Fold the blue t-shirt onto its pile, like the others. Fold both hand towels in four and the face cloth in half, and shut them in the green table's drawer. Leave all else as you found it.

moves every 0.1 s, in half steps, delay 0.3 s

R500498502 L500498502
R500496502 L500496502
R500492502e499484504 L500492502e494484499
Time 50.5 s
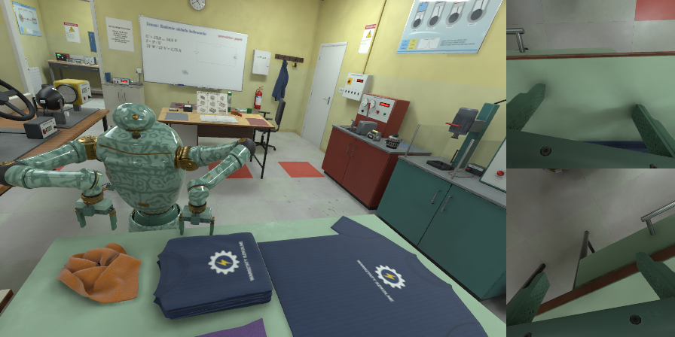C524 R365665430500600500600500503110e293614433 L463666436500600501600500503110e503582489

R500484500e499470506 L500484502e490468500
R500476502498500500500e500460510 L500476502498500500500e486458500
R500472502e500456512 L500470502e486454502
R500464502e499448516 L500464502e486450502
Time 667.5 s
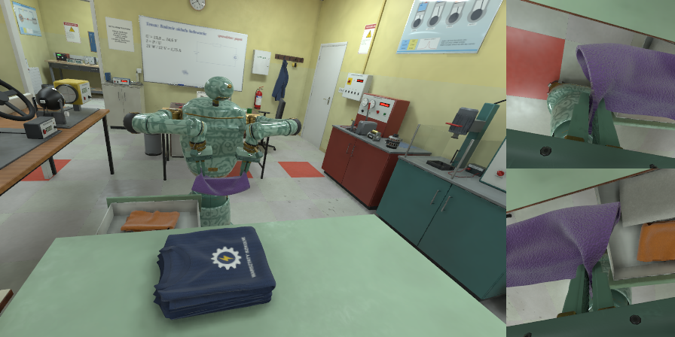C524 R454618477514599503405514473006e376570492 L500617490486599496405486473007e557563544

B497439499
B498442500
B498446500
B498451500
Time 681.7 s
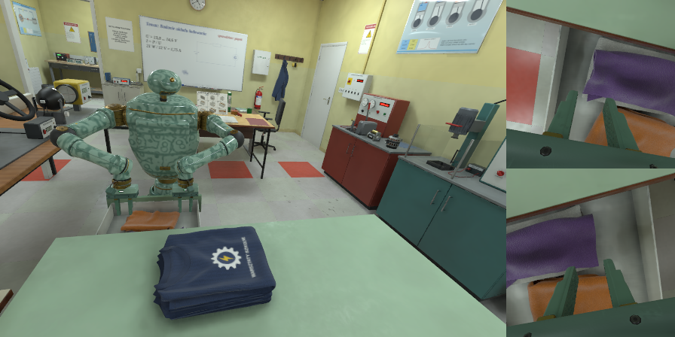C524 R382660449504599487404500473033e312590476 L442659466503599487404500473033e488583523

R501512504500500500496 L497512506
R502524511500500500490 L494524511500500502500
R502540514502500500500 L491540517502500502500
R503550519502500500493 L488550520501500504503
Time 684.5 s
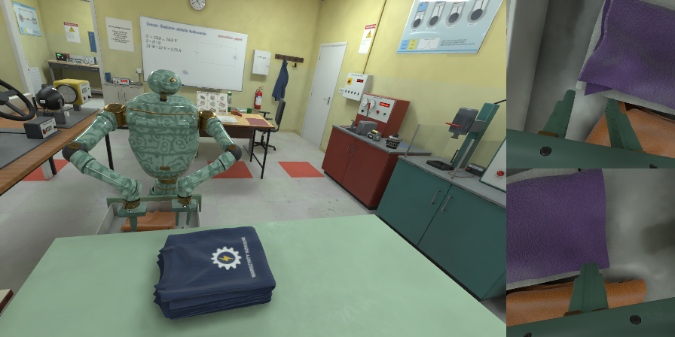C524 R384690459503600491404500473000e318608480 L435689478495599488408491463039e487604527

L500500502497466506500
L500500500497464508500
L500500500497464508500
L500500502495466505500
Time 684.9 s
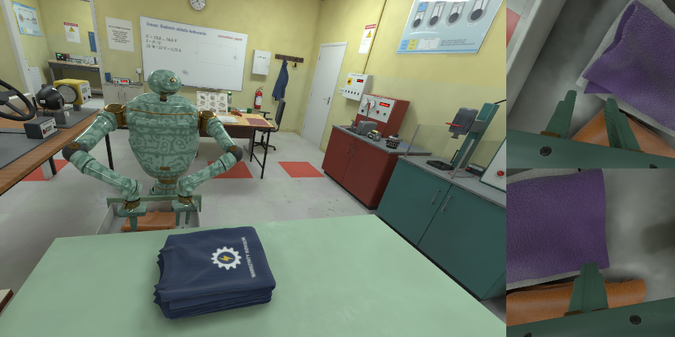C524 R384690459503600491404500473000e318608480 L435689478493599485420486441036e489606529

L500500502495466505497
L500500502497466508500
L500500500497466508500
L500500500497466508500
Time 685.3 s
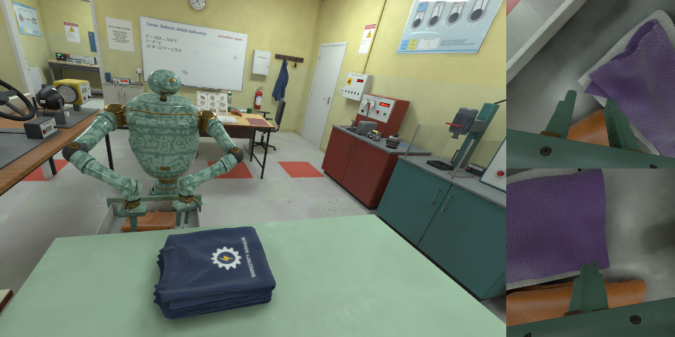C524 R384690459503600491404500473000e318608480 L435689478493598480439480423036e490609532

L500500502497464506500
L500500502497464506500
L500500502495466505500
L502502502495466507500
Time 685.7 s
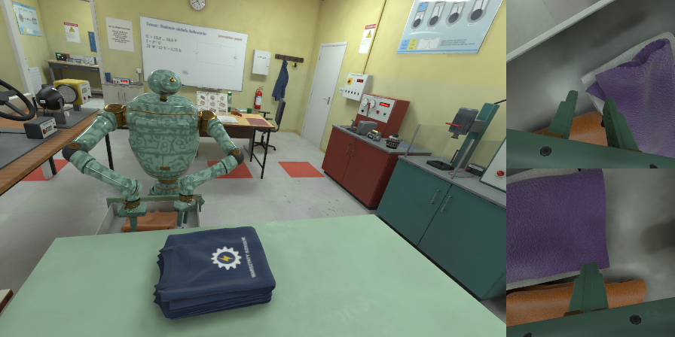C524 R384690459503600491404500473000e318608480 L435690478493597476462476411033e491612534

L500502502497466508497e501510506
L500500500497464508500
L500498500497464506500
L502500502497466506500
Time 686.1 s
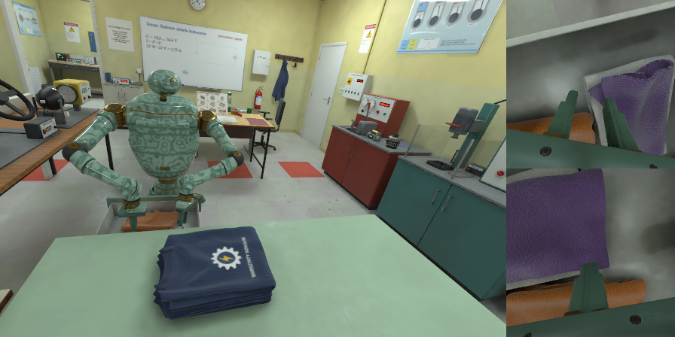C524 R384690459503600491404500473000e318608480 L435690478496596472487472405033e491616537

L500502502497468506500
L500500502497472506500
L500500502497480504500
L502498502498490502500
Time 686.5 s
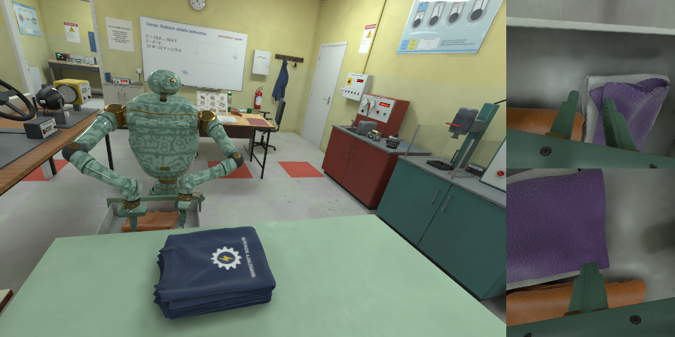C524 R384690459503600491404500473000e318608480 L435690478498595470513470406030e491618538

hold
L500500500
hold
hold
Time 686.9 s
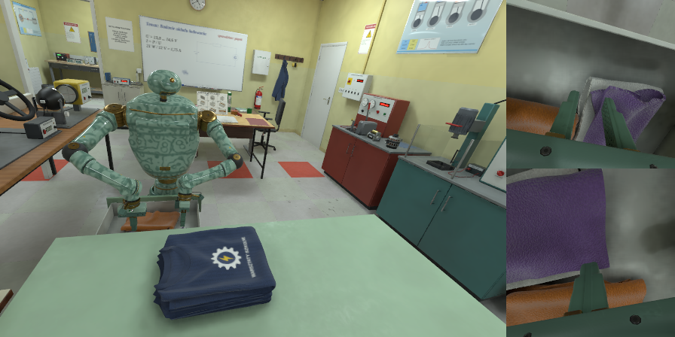C524 R384690459503600491404500473000e318608480 L435690479500595468528469409030e490620539

R500502500 L500498502504500501500
R500504500 L500498500508500503497
R500508502 L502500498511502504500
R498510502 L502500498515502505500
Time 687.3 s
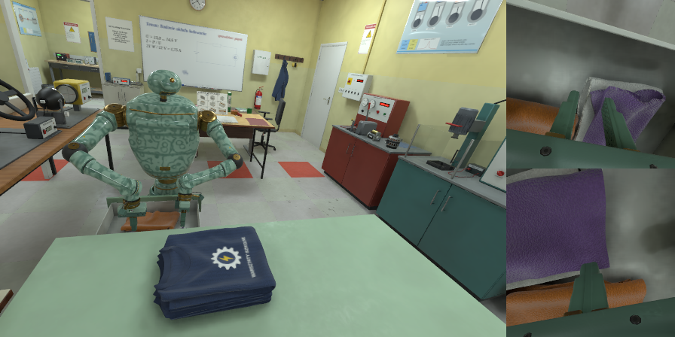C524 R384690459503600491404500473000e318608480 L435690478500595468528469409030e490620539

R498512500 L500500500517502505500
R500512500 L500500500517502505500
R500512500 L500502502513502504500
R500512502 L500502502512500502500
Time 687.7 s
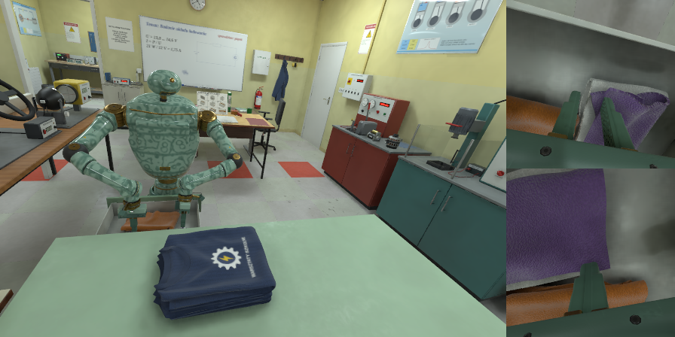C524 R384692459502600492404500473000e318609480 L435691478498597476528477407027e489619538

R500512502 L500506502510500502500
R500510500 L500508500508500501500
R500508500 L500508500
R500506500 L500506500504500501500
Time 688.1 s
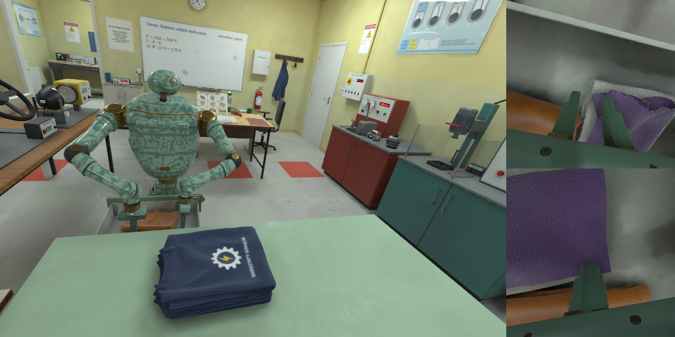C524 R384694459502600492404500473000e319611481 L435691478495599486528488405027e488618535

L500504502
hold
hold
hold
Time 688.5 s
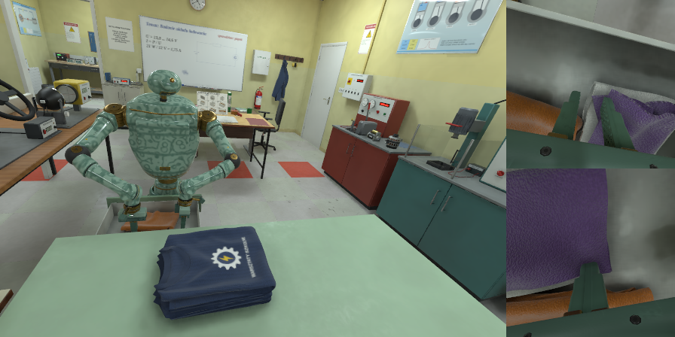C524 R384697459503600491404500473000e319612481 L435693478494599491528493404027e486619534

R500502502 L500500500500500500497
R500504502 L500502498
R500504500 L498502498500500500494
R500504500 L498500498500500500493
L501500496
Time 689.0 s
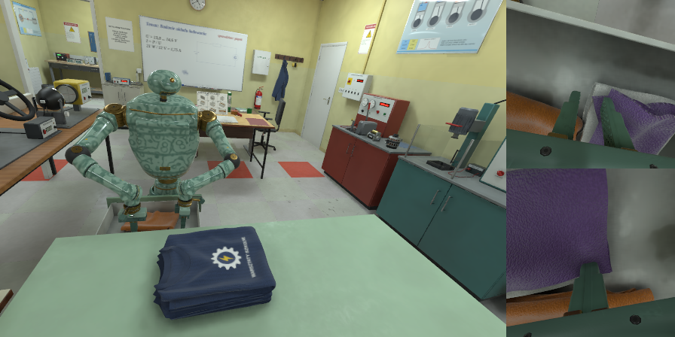C524 R384697459503600491404500473000e319612481 L435693478494599491528493404024e486619534

L501498496500500500495
L501498496
L501498496498500500496
R500502502
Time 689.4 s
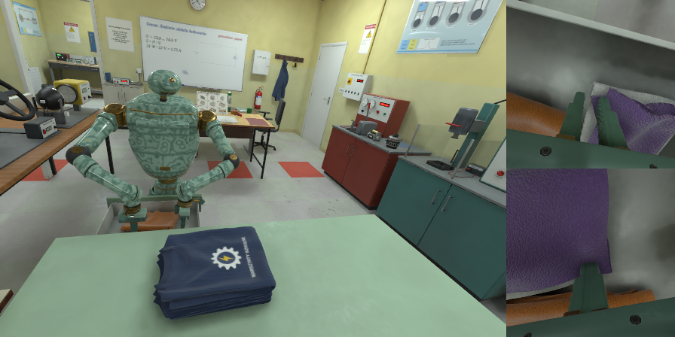C524 R384697459503600491404500473000e319612481 L435694477494599491528493404012e486619534

L500500498500500500497
R500502500 L501500496
L501498494
hold
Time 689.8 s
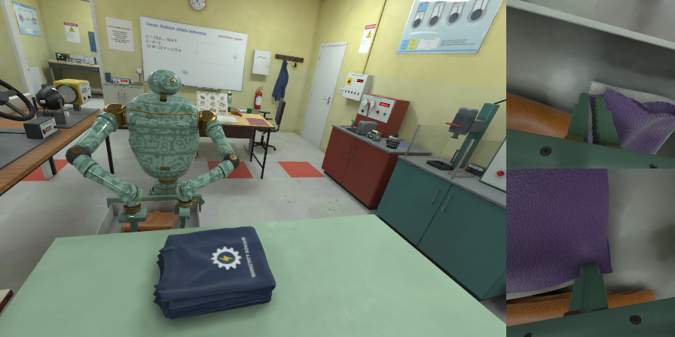C524 R384697459503600491404500473000e319612481 L435694477494599491528493404003e485619534

L503498496
hold
L500500498
hold
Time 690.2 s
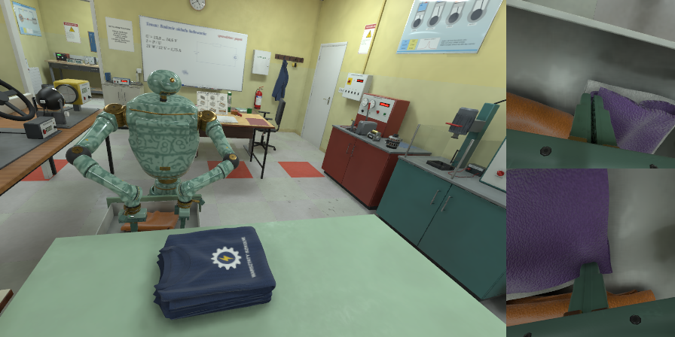C524 R384698459503600491404500473000e320612481 L436694476494599491528493404003e485619533

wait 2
L502498502
R500502502 L503496505
L505494507
R500504502 L505494509
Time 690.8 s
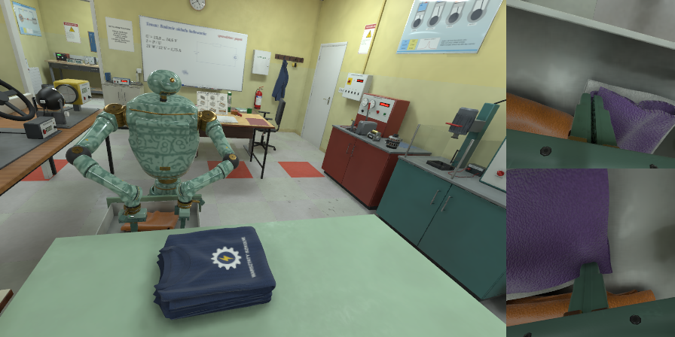C524 R384698459503600491404500473000e320612481 L436694475494599491528493404003e485619533

L505494509
L507494509
L507496507500500502500
L507496507
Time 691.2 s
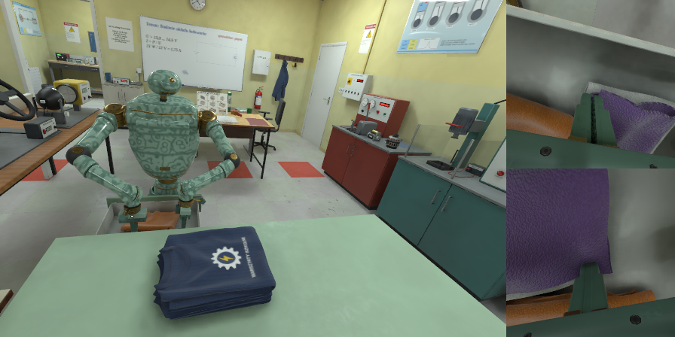C524 R384698459503600491404500473000e320613481 L437693477494599491528493404003e486618534

L507498509499502504500
L507498509499500504500
L507500507499500504500
L507500507497500504500
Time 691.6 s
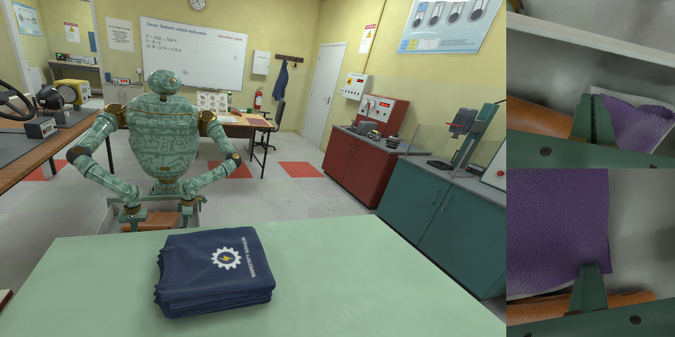C524 R384698459503600491404500473000e320613481 L438692479492599491528493404003e489618536

L507500507497500504500
L505498505499500504500
hold
hold
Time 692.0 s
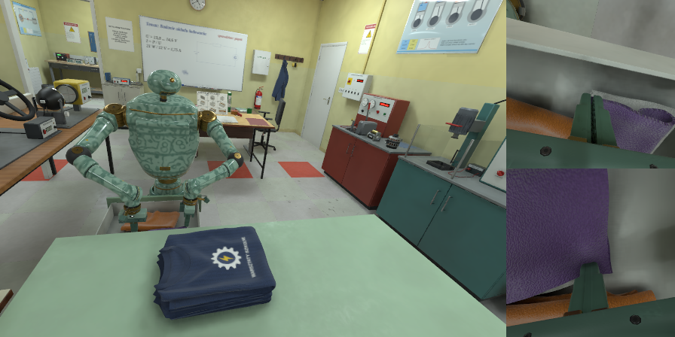C524 R384698459503600491404500473000e320613481 L440692480490599489528493404003e491618538

hold
L504500501
R498502500 L506500503
L506502503
L504504501
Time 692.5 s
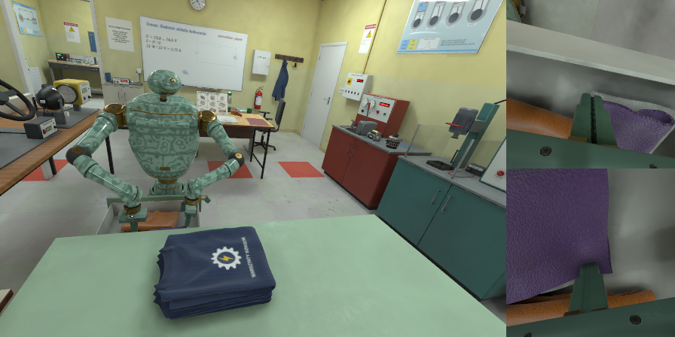C524 R384698459503600491404500473000e320613481 L440692480488599489528493404003e492619539

L502506500
L500506500
L498504498
L498504498
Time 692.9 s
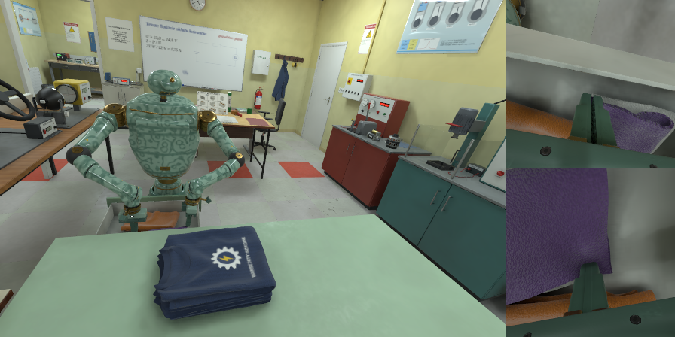C524 R384698459503600491404500472000e320613481 L441692480488599489528493404003e492619540

hold
L500500500
hold
hold
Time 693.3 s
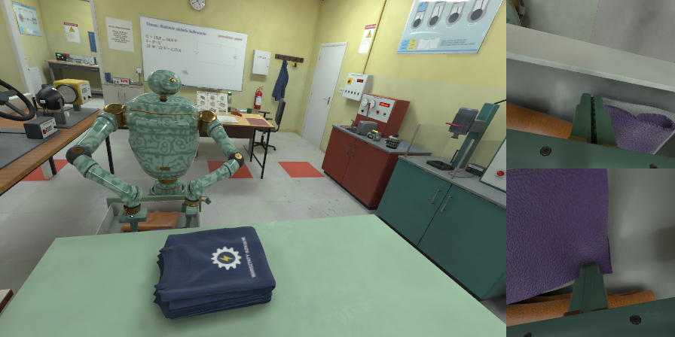C524 R384698459503600491404500472000e319613481 L441693480488599489528493404003e491619540

L500498502498500500506
L499498506498500500512
L499500508496500497500e504494503
L497500508496500497508
L497498506
L499498506498498500500
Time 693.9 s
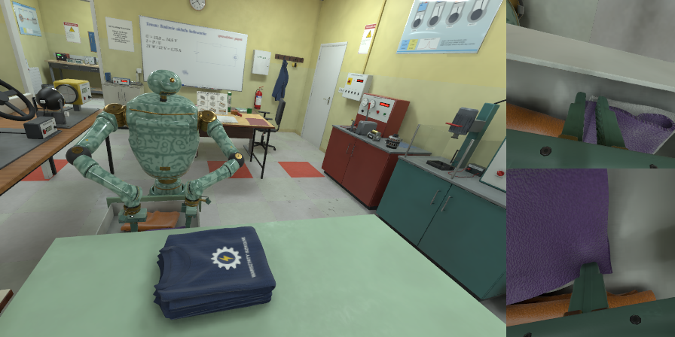C524 R384698459503600491404500472000e319613481 L441693480488599489528492404015e492619540

L499498504
hold
hold
hold
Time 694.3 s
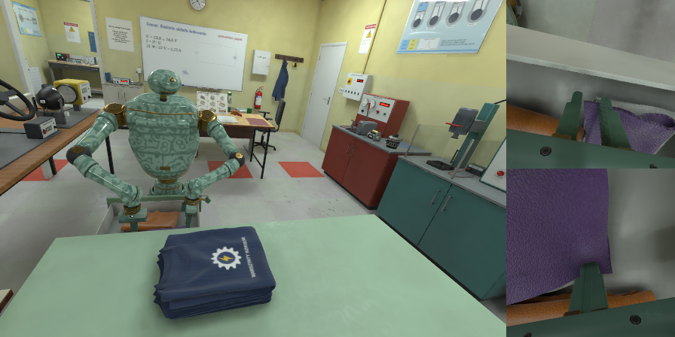C524 R384698459503600491404500472000e320612482 L440693482490599486529490405023e493619541

R500494502 L500492502496500499503
R498484502 L499482504492500499505
R498474500 L499470504490500496500
R500464500 L499464504489500494500
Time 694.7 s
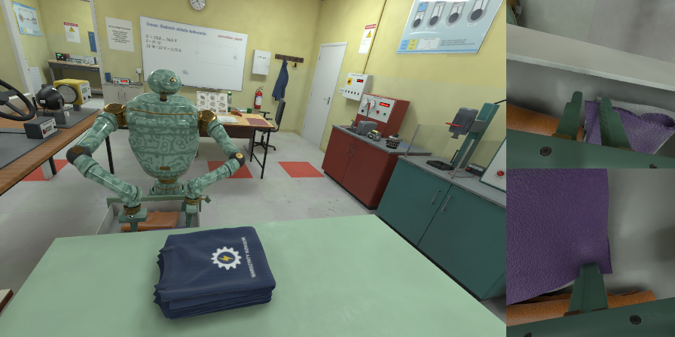C524 R384698459503600491404500472000e320612482 L440693482490598486529489405023e493619541

R500458500498500500500 L497464504491502494500
R496458501496500499500 L495464505493504495503
R494460501496500499500 L491466505493506493500
R493460503e485470491 L487468502493506493500
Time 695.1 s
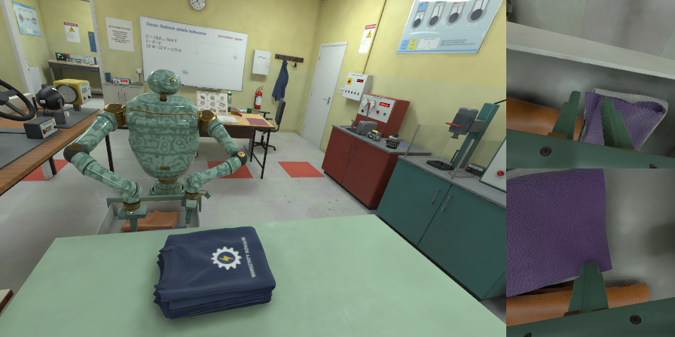C524 R384692459503600491404500473000e318610480 L440687483493597479528481406028e495617543

R491460505498500500500 L484468499493504493500
R489462504496500499500 L484472501495504493500
R489468504 L486478502495504493500
R491476503498500500500 L490484500497504495503
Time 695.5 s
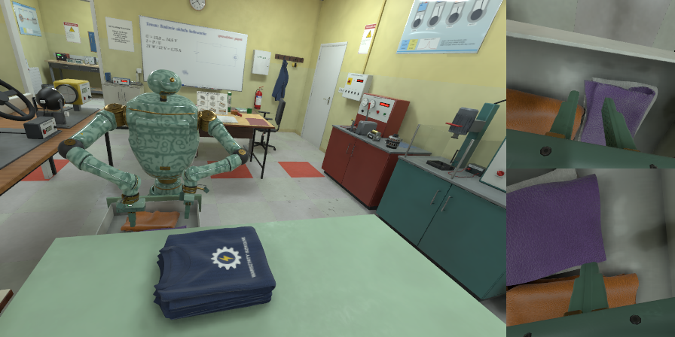C524 R382683459503599489404500473000e315604479 L438680483496596474524475406031e497614542

R495488503 L494492499
R498496502
hold
hold
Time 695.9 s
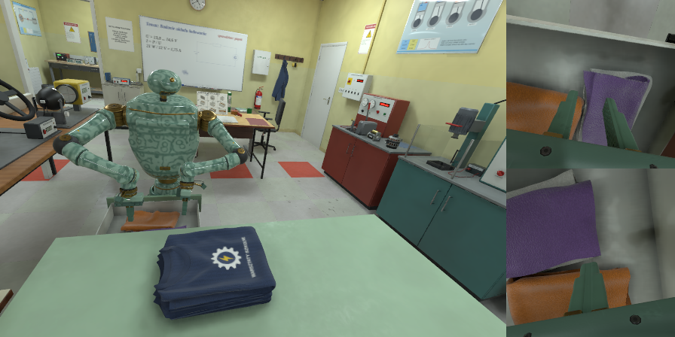C524 R381677460504599486404500473000e311600478 L436676483499596471520472406034e496612539

L500498502
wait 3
R496494501500502498500 L496496501500506498500
R489490502500502498510 L489494504503514496500
R479486503503504496508 L483490505505524493500
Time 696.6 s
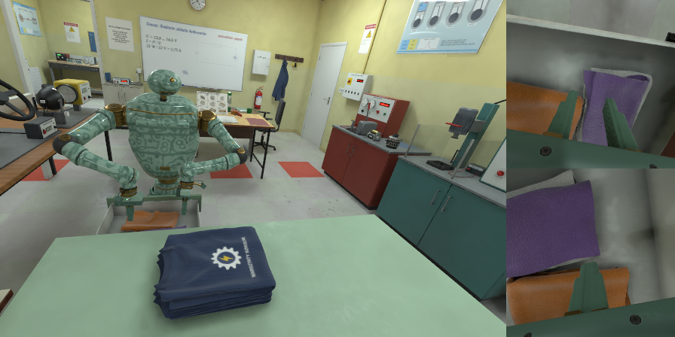C524 R380677460504599487404500473000e311600478 L435676483499596471520472406034e495612539

R475484506503506496500 L481488507508530491500
R475482506503506496503 L481488507508532491500
R475482506503506496506 L478488508508532491503e488476474
R475482504505506495500 L479490506508534491500
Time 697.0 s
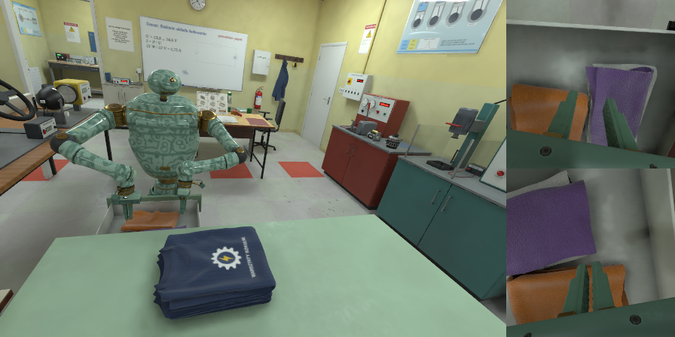C524 R378675461505599488403502475006e308599478 L433674484499596474507474404034e494610537

R477484506505506495504 L479490506506534491500
R477486506503506496500 L479492506506532491500
R479486506503506496503 L479492506508532491500
R479486506503506494500 L479494505508532491500
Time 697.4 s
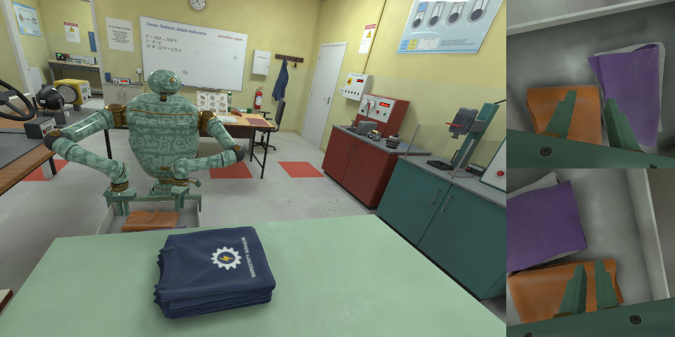C524 R372671462508599490402506480016e301597480 L429672485500598479481479404037e492606531

R479486506503506494503 L479494506508534491503
R481488507503506496500 L479496506508534491500
R483488505505506497503 L479498505507532493500
R485490506505506497500 L477500504507532495500
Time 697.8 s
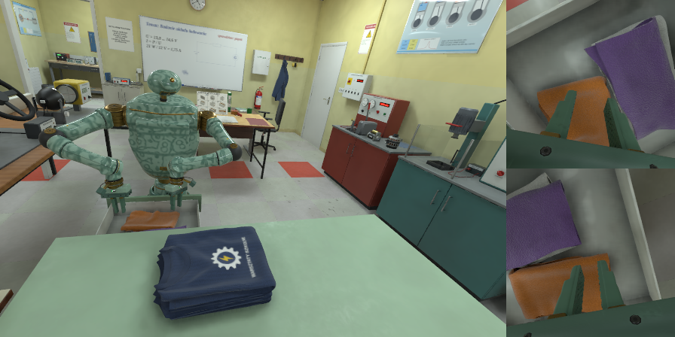C524 R368669463511599491402510484022e294596482 L424671486502599483458486410037e488602526

R483490507505506497503 L477500504509534495500
R485490507505508497500 L477500504509534495500
R485490507505508495500 L477500504509534495500
R485492507505508495500 L477502504509534495500
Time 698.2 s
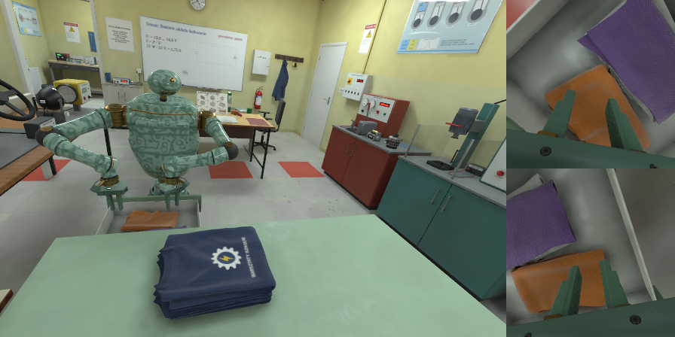C524 R364666464513599494401513489028e289595484 L420671488504599488437493423040e483600522

R485492507505508497505 L477502504509534497503
R486492510505508497500 L477502504509532497500
R486492510505508497503 L477504504509532495500
R486492508505508497500 L475506504507534495500
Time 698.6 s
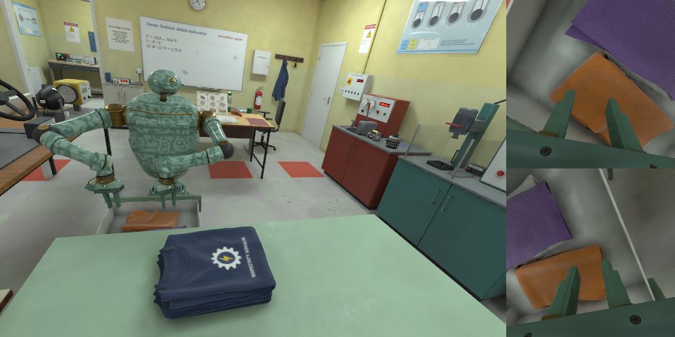C524 R361664465516599496401516495033e285595487 L415671488505600494419500441042e477598518

R488494508505508497500 L475506504507534497500
R490494510505508497500 L477506502509534497500
R490494509505508497504 L479506503509532495500
R493496507505506497500 L481506503507526497500
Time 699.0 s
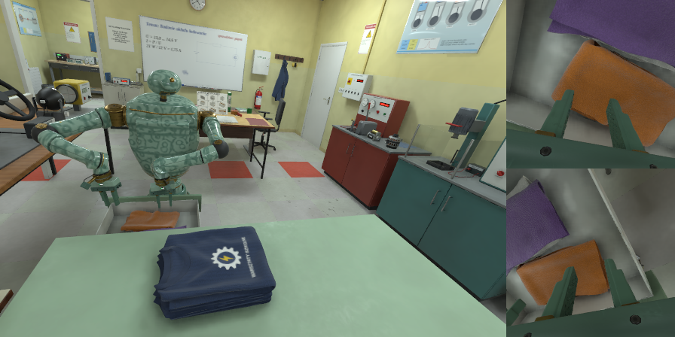C524 R358663467519598498402519502036e281595489 L410673489507600498407506463043e471596515

R495496505503504496500 L486506502504518499500
L494504501502510498500
L498500502
hold
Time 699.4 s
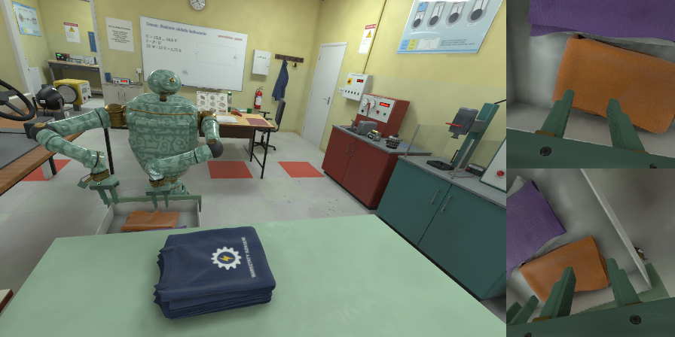C524 R356662469521598500402521507040e278594491 L406674489509600502402510484043e465595512

hold
B500499500
B499494500
B498484500
B496472500
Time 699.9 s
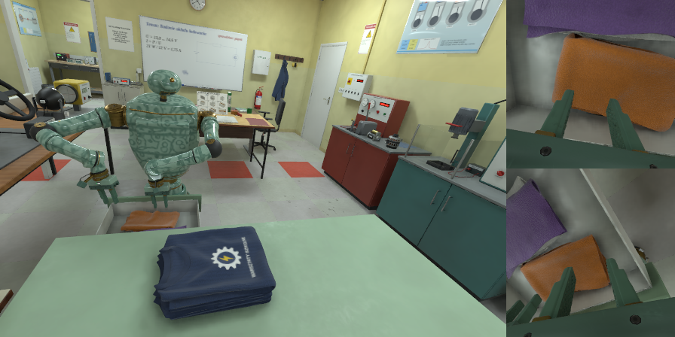C524 R356662469522598500403521508040e278594491 L405675489510599503401511487043e463595512

B495463500
B494456500
B494453500
B494452500
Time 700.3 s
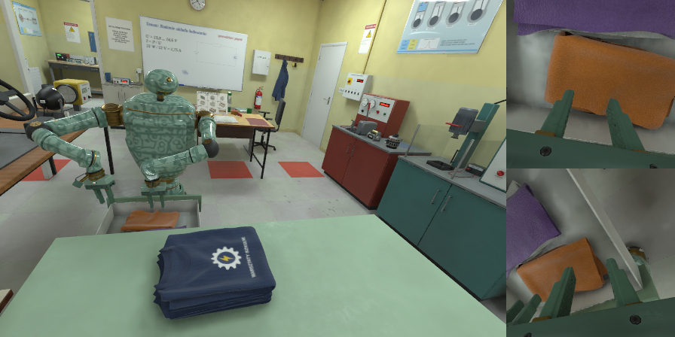C524 R348662468521598500403521508040e267594490 L397675488510599503401510487043e452595510

B494455500
B495461500
B496470500
B498482500
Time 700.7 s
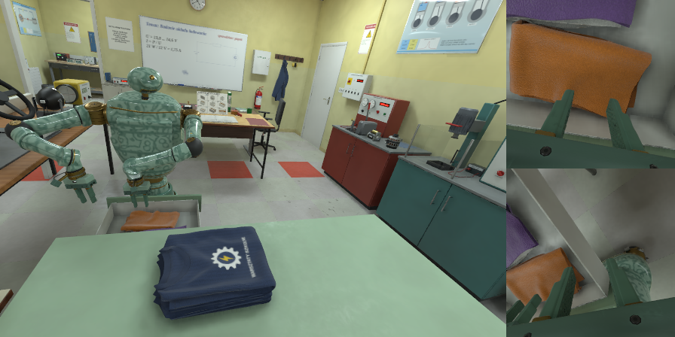C524 R330662465522598500403521508040e252594488 L379675485510599503401511487043e438595508

hold
hold
hold
hold
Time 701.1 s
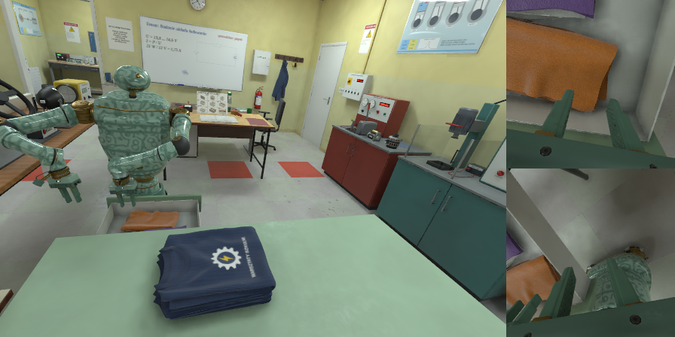C524 R317662463522598500403522508040e239594486 L366674484511599503402511487043e425595506

L498508502500502498500
L498518502501504496500
L495530503503506496500
L491538503503506494500
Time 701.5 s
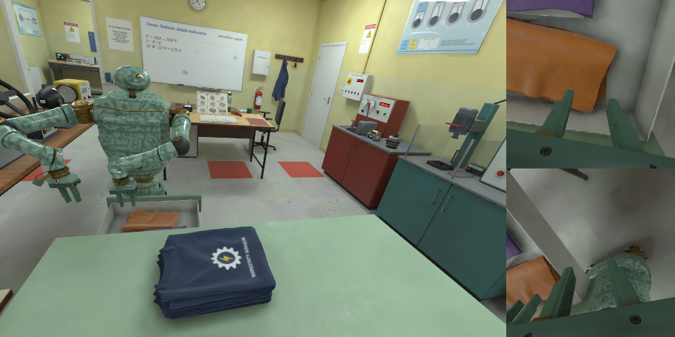C524 R317662463522598500403521508040e239594486 L366674483510599503401511487043e424595506

L491542503503508494500
L491542505503508494500
L493542505503508494500
L493542503503508494500
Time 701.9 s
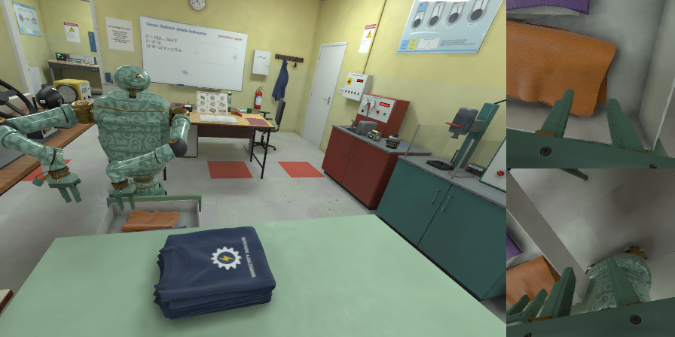C524 R317662463521598500403521508040e239594486 L366681484514599504401514490043e420598506

L493534503501508494500
L495524503501504496500
L498510502500502498500
hold
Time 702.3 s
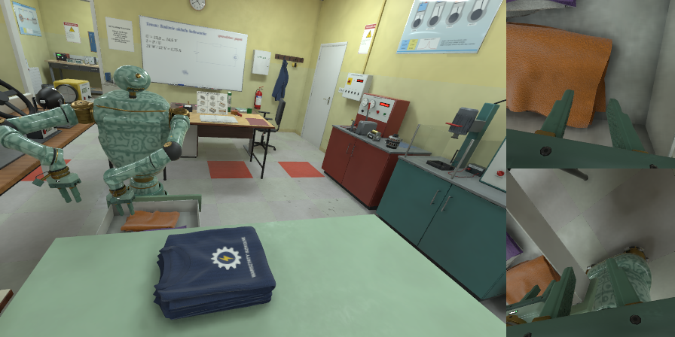C524 R318662463521598500403521508040e239594486 L364690484518598506402518497043e414604506

hold
L504500501498496500500
L508502499498490502504
L512506500498486502500
